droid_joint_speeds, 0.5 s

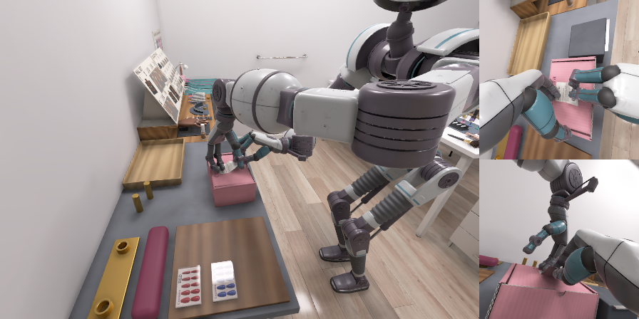R joints 57 19 -67 119 -49 -76 85, 669 109 918, 80 18 -57, 60 -19 78, 0, tips 22 49 153, 30 64 155, 6 65 153. L joints 120 44 -99 104 80 -76 19, 703 164 927, -27 39 -88, -70 55 46, 79, tips 22 -7 153, 29 -106 155, 6 -109 154. Torso joints 426. Base. Camera 696 833 1375, -4 -84 -54, -100 4 0

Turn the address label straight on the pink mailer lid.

[0.02, -0.02, 0.10, 0.06, 0.31, -0.05, -0.12, 1.00, -0.002, -0.011, 0.003, 0.001, 0.011, 0.003, -0.001, 0.006, 0.002, 0.00, 0.00, 0.00, -0.01, 0.00, 0.00, 0.00, 0.30, 0.000, 0.000, 0.000, 0.003, -0.005, -0.001, 0.000, 0.000, 0.000, 0.000, 0.000, 0.000, 0.000]
